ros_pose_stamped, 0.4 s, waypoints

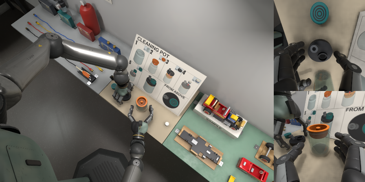R 512 180 43, 62 78 -11, 78 -62 0, 86, tips 0 -53 145, 23 50 147, 0 50 147, -23 51 147. L 482 313 21, -1 1 -100, 98 21 -1, 83, tips 0 51 145, 23 -49 147, 0 -50 147, -23 -50 147. Camera 346 -81 999, 20 35 -92, 84 -54 -3
right_pose: {position: {x: 0.5123, y: 0.1799, z: 0.0431}, orientation: {x: -0.670, y: -0.325, z: -0.602, w: 0.289}}
right_gripper: {position: 0.0857}
right_thumb: {thumb_x: 0.0000, thumb_y: -0.0529, thumb_z: 0.1448}
right_index: {index_x: 0.0230, index_y: 0.0505, index_z: 0.1465}
right_middle: {middle_x: 0.0000, middle_y: 0.0505, middle_z: 0.1465}
right_ring: {ring_x: -0.0230, ring_y: 0.0505, ring_z: 0.1465}
left_pose: {position: {x: 0.4818, y: 0.3130, z: 0.0215}, orientation: {x: -0.628, y: -0.779, z: 0.000, w: 0.006}}
left_gripper: {position: 0.0829}
left_thumb: {thumb_x: 0.0000, thumb_y: 0.0510, thumb_z: 0.1455}
left_index: {index_x: 0.0230, index_y: -0.0492, index_z: 0.1465}
left_middle: {middle_x: 0.0000, middle_y: -0.0496, middle_z: 0.1467}
left_ring: {ring_x: -0.0230, ring_y: -0.0495, ring_z: 0.1468}

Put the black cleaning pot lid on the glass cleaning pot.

right_pose: {position: {x: 0.5239, y: 0.1947, z: 0.0413}, orientation: {x: -0.668, y: -0.330, z: -0.599, w: 0.293}}
right_gripper: {position: 0.0610}
right_thumb: {thumb_x: 0.0000, thumb_y: -0.0402, thumb_z: 0.1448}
right_index: {index_x: 0.0230, index_y: 0.0363, index_z: 0.1465}
right_middle: {middle_x: 0.0000, middle_y: 0.0363, middle_z: 0.1465}
right_ring: {ring_x: -0.0230, ring_y: 0.0363, ring_z: 0.1465}
left_pose: {position: {x: 0.4810, y: 0.3122, z: 0.0176}, orientation: {x: -0.623, y: -0.783, z: -0.002, w: 0.004}}
left_gripper: {position: 0.0596}
left_thumb: {thumb_x: 0.0000, thumb_y: 0.0464, thumb_z: 0.1455}
left_index: {index_x: 0.0230, index_y: -0.0346, index_z: 0.1465}
left_middle: {middle_x: 0.0000, middle_y: -0.0381, middle_z: 0.1467}
left_ring: {ring_x: -0.0230, ring_y: -0.0353, ring_z: 0.1468}
